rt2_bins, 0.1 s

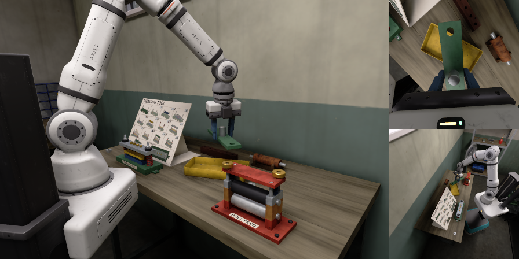R 322 -375 166, 12 6 -99, 41 -91 0, 47. Base. Camera -494 -453 402, 95 20 -25, 20 -98 -5

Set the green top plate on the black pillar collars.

0 131 147 131 128 128 137 170 128 128 128
